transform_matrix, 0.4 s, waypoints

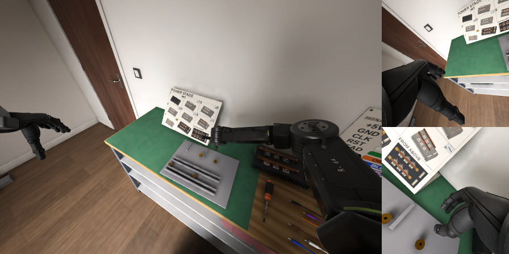R 596 -224 102, 0 -1 -100, 82 -57 0, 32, tips 12 17 104, 20 61 105, 5 62 105, -9 33 55, -18 33 50. L 425 332 404, 0 0 -100, -100 0 0, 81, tips 13 10 103, 18 -89 104, 3 -90 105, -11 -90 102, -24 -88 86. Base. Camera 138 -10 664, 75 -10 -65, -13 -99 0
right matrix: 0.569 0.822 0.000 0.596 0.822 -0.569 -0.007 -0.224 -0.005 0.004 -1.000 0.102; gripper: 0.032; thumb: 0.012 0.017 0.104; index: 0.020 0.061 0.105; middle: 0.005 0.062 0.105; ring: -0.009 0.033 0.055; little: -0.018 0.033 0.050
left matrix: 0.000 -1.000 -0.003 0.425 -1.000 0.000 0.000 0.332 0.000 0.003 -1.000 0.404; gripper: 0.081; thumb: 0.013 0.010 0.103; index: 0.018 -0.089 0.104; middle: 0.003 -0.090 0.105; ring: -0.011 -0.090 0.102; little: -0.024 -0.088 0.086
base: 0.000 0.000 0.000

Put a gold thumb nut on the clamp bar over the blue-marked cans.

right matrix: 0.562 0.827 0.000 0.613 0.827 -0.562 0.001 -0.139 0.001 0.000 -1.000 0.070; thumb: 0.012 0.017 0.105; index: 0.020 0.062 0.105
left matrix: 0.000 -1.000 -0.002 0.425 -1.000 0.000 0.000 0.333 0.000 0.002 -1.000 0.404
